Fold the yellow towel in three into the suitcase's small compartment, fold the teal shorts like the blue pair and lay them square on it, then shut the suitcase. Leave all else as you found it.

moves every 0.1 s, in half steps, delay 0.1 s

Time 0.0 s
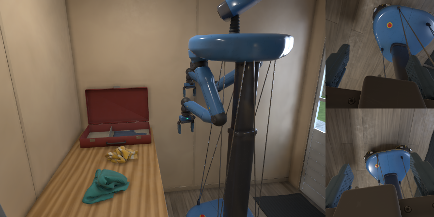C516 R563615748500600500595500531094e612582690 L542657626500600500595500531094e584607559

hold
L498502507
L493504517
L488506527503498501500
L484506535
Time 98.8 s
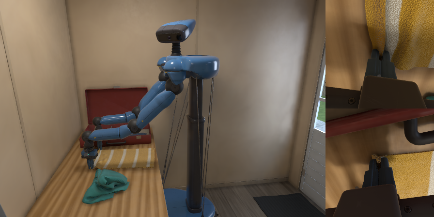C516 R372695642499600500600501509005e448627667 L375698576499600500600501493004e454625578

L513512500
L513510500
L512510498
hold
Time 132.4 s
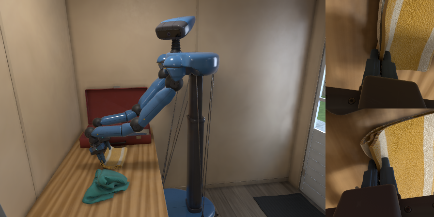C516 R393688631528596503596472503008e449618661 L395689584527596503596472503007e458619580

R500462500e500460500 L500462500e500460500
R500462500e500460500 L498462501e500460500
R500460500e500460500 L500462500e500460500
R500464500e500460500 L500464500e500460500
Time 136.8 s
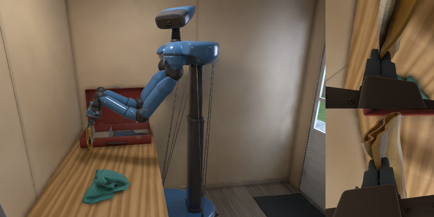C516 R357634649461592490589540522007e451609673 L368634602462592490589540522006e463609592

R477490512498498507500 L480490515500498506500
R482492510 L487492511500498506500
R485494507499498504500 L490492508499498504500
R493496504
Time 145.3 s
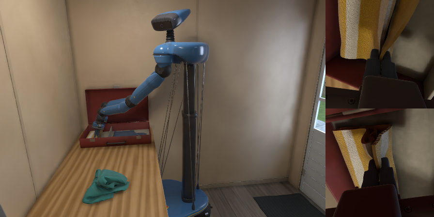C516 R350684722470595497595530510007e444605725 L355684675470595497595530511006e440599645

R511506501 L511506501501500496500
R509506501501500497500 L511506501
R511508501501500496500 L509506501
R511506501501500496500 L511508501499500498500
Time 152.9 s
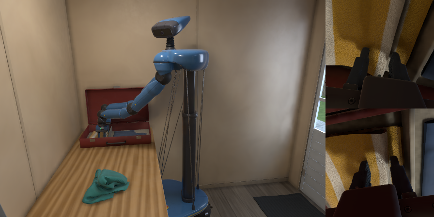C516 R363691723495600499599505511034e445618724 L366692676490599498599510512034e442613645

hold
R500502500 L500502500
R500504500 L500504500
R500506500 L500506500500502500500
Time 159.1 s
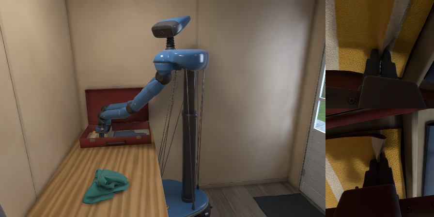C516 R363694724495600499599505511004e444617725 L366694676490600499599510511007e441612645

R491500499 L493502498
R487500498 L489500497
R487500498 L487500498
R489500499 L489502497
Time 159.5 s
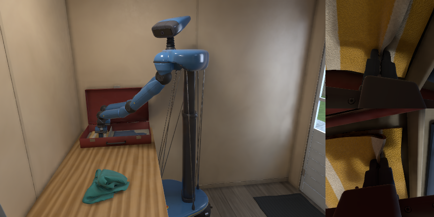C516 R361694723495600499599505511004e441614724 L364694676490600499599510511006e438608646

R494500500
hold
hold
hold
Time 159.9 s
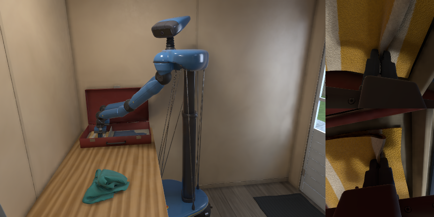C516 R360694723495600499599505511004e440613724 L363694676490600499599510511007e437607646

hold
hold
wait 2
R500502500
hold
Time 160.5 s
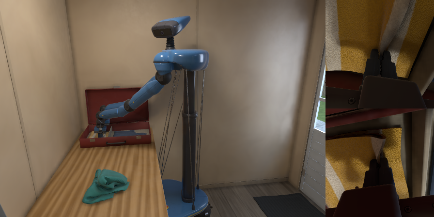C516 R360694723495600499599505511004e440613724 L363694676490600499599510511007e437607646

hold
hold
R500494500 L500494500
R500488500 L500486500
R500480500 L500478500
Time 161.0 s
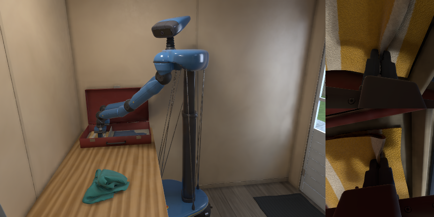C516 R360693723495600499599505511004e441614724 L363693676490600499599510511007e438608645

R500474500 L500472500
R502474499 L503472501498500501500
R502476499 L504474501
R500482500 L504482501
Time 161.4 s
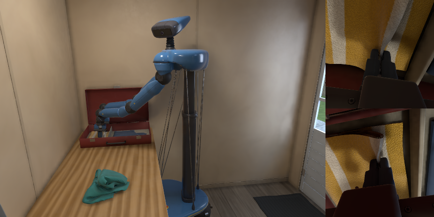C516 R360688723495600499599505511004e442615724 L363687676490599499599510511006e441612645

R500486500500502500500 L504488501
R502490499 L507492502501500497500
R504494499 L511496503501500496500
R511498501501500497500 L519500500500500494500
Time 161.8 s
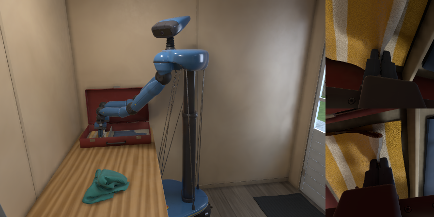C516 R360685723495600499599505511004e443616724 L364685676491600499599509511006e442613644

R518498503501500496500 L524500503499500492500
R513500500 L521500501500500494500
R506504500 L515502501501500496500
R502510499 L513510502
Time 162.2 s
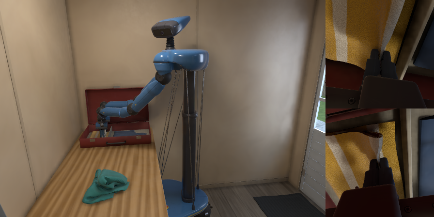C516 R363685723497600500599503511004e444617724 L369685676496600499599504511006e443614644

R500516500 L509514501
R500520500 L506522500
R500522500 L506524500
R500520500 L504520501
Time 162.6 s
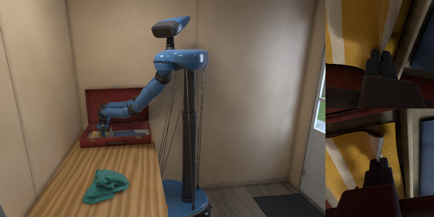C516 R363689723497600500599503511004e444617724 L371689677497600499599503511006e444615644

R498514501 L503516501
R500506500 L500508500
R500502500
hold
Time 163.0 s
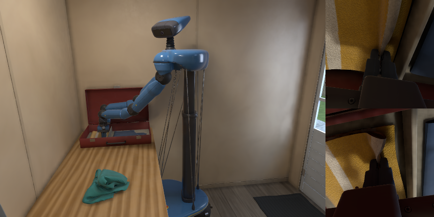C516 R363692723497600500599503511004e443616724 L371692677497600499599503511006e443614644

hold
R502500499500500500512 L500500500500500500509
hold
hold
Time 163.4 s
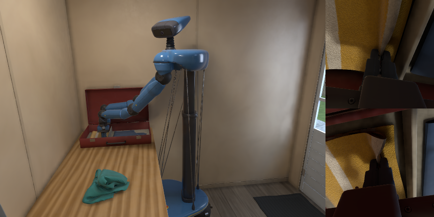C516 R363692723497600500599503511010e443616724 L371692677497600499599503511009e443614644

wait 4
R500498500
hold
R500498500
hold
hold
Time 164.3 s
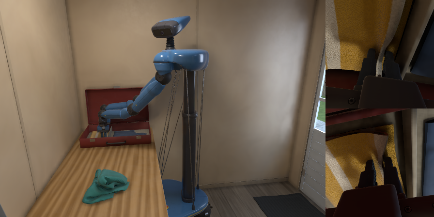C516 R363692723497600500599503511016e443616724 L371692677497600499599503511015e443614644

R500488500 L500488500
R500474500 L500474500502500499500
R500464500 L500464500
R500456500 L500456500
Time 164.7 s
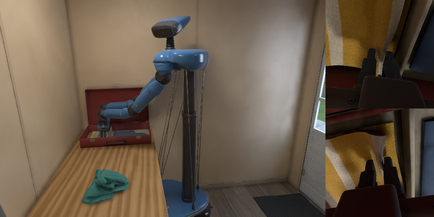C516 R363687723497600500599503511016e444617724 L371687677497600500599503511015e444615644

R500454500 L497454499501500502500
R499454498501500502500 L495454497
R498454494499500504500 L494454496499500504500
R497456490499500504500 L492454496497500505500
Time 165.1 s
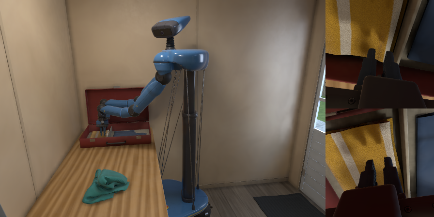C516 R362677723495600499599505511016e446618724 L370677676494600500599506511015e446617643

R498456488499500504500 L490454495499500504500
R498456486500500506500 L488454496499500504500
R498464488 L490464495499500504500
R499472490501500502500 L492472496
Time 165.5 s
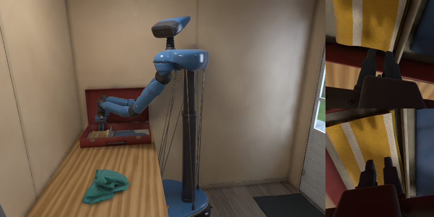C516 R362667720491600499599509511016e446619723 L367667675491600499599509511015e445616643

L495484497
R499496498
hold
hold
R500498500
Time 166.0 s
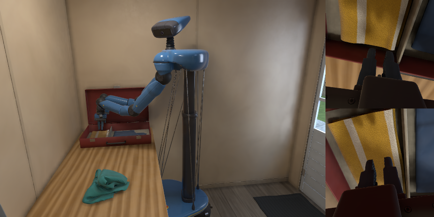C516 R362666719491600500599509511016e446619723 L367665675491600499599509511015e445616643

R500490500e501492502 L502492499e502492499
R500476500e503478501 L502478499e502478499
R501462502e501466502 L500462500e502466499
R503452501e501462502 L500450500e500462500
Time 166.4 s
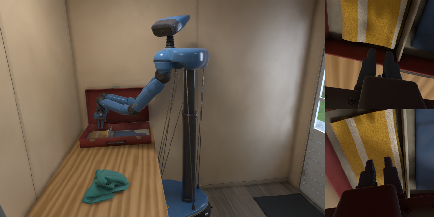C516 R361661720490600500599510511016e446614723 L367661675491600499599509511015e445612643

R502456499e500462500 L502454499e502462499
R502460499e500462500 L502460499e502462499
R500460500e500462500 L500462500e502462499
R500462500e500462500 L498462501e500462500
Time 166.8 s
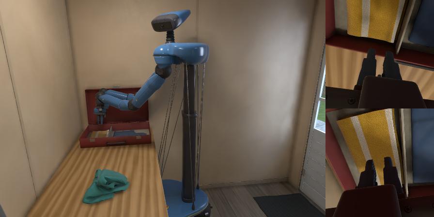C516 R362651720491600500599509511016e446606723 L367651675491600499599509511015e445603643

R500466500e500462500 L500464500e502464499
R500466500e502462499 L502464499e502464499
R500462500e500462500 L502462499e502462499
R502462499e503462501 L500464500e502462499
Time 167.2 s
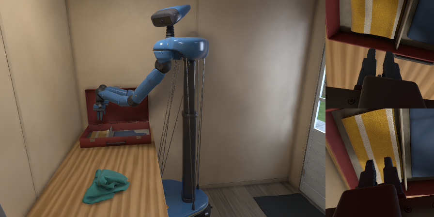C516 R362643720491600500599509511016e446597723 L367643675491600499599509511015e445595643

R502474499e503464501 L500474500e502464499
R500490500e503480501 L500488500e502480499
R500498500
hold
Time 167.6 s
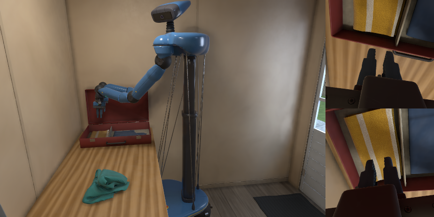C516 R362640720491600500599509511016e446593723 L367639675491600499599509511015e445590643

hold
hold
R514500491500492500540 L507500489501500502540
R527504481501486502540 L513502477500502500540
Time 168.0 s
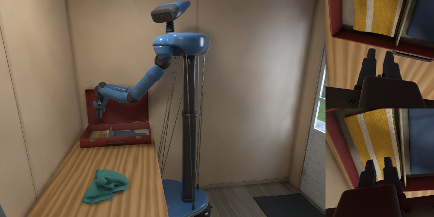C516 R362639719491600499599509513016e447593723 L367639674490600500599510511015e446591642

R543510469503478501540 L519506460500502500540
R554512459503470501540 L522508451500502500540
R562514452502468499540 L526510445499504498540
R566514451504466499540 L527510443498504501540
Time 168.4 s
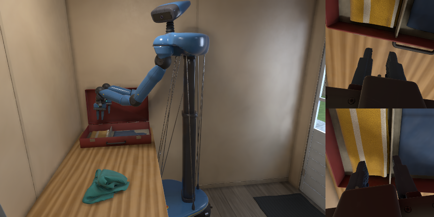C516 R374642710490599499594510533056e458601720 L372641664491600500599509509040e451597636

R564512452504466501538 L527510443498504501540
R564512452503466501500 L526510443499504498540
R564512452502466499500 L526510443
R564512452502466499500 L527510443499502498500
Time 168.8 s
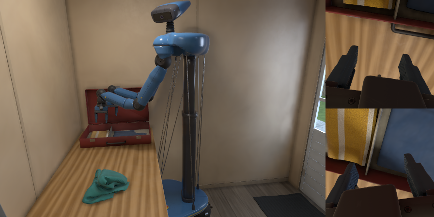C516 R388645700489599499582509557090e470607717 L378644651491600499599509506082e458602630

R566510451502466499500 L527508443
R568508450504466499500 L527508443500504500500
R566508451503466497500 L527508443499504498500
R568508450503466495500 L527508443499504496500
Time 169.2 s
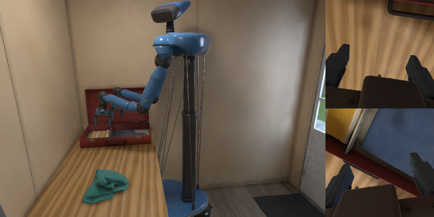C516 R403647689491600499564507577094e481611716 L384646638492600500600508504094e465606624

R567508448501466496500 L527510443499504496500
R567506448501466496500 L527510443499504496500
R568506450503466495500 L527508443499504496500
R568506450503468495500 L528508444501502496500
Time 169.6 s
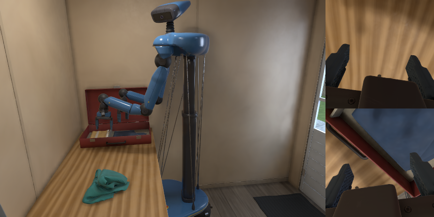C516 R418649677494600499541504591094e489612716 L390648625495600499600505500094e470609620

R569506448501468496500 L530508444501502496500
R570506450501466496500 L527506443499504496500
R566504451503466495500 L528508444499504496500
R561502455503470495500 L526506450501504496500
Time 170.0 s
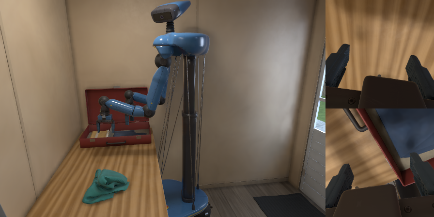C516 R434650666497600499516501599094e494613716 L396650612498600500600502498094e475610616

R549502463501476496500 L521504462
R534502474499484498500 L515504474
R517500488499492498500 L506502487
hold
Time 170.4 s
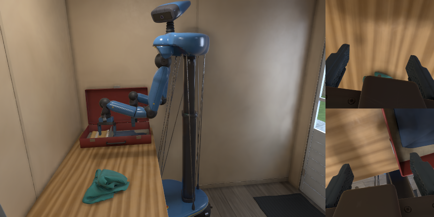C516 R442650660499600500503500600094e496613715 L400650606499600500600501497094e477611615

hold
hold
hold
hold
hold
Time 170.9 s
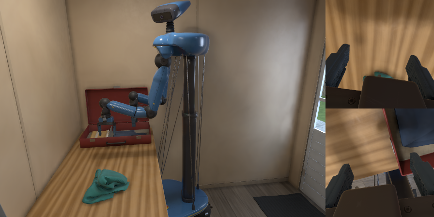C516 R442650660500600500503500600094e496613715 L400650606499600500600501497094e477611615

B500504500
B499510501
B498516503
B497521504
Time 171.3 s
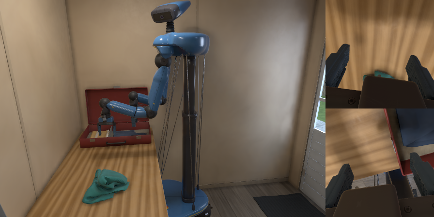C516 R442650658500600499503501600094e496613711 L400650604499600500600501497094e478611611

B497526505
B497531505
R501500497 B497535506
B496538507
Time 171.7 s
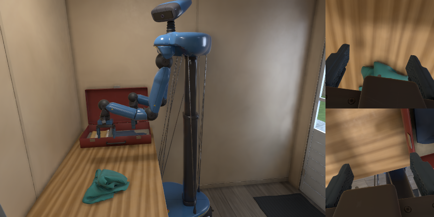C516 R443650643500600499501501600094e496613697 L402650589499600500600501499094e480611596

B495541507
L501500497 B495544507
B495547508
B494550509
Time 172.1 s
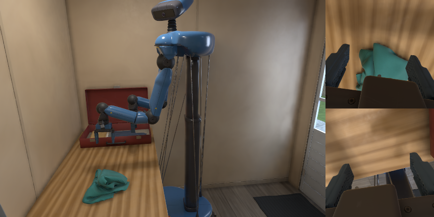C516 R445650623500600499499501600094e497613677 L405650567499600500600501501094e483611576

B494552509
B494553510
B494553510
B494553509
